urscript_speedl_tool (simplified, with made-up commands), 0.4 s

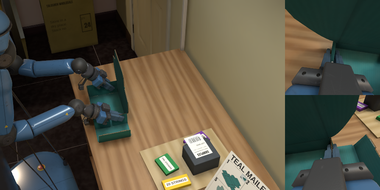R -125 1278 1201, 82 53 22, 26 0 -97, 6. L -183 1286 1423, 60 78 20, 24 7 -97, 17. Base. Camera 1331, -1 69 73, 100 2 0

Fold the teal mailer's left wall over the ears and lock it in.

right: speedl(in_tool([0.000, 0.000, 0.000, 0.00, 0.00, 0.00]), a=5)
right: rq_move(242)
left: speedl(in_tool([-0.016, 0.000, 0.020, 0.00, 0.01, 0.01]), a=5)
left: rq_move(223)
set_base([0.000, 0.000, 0.000])
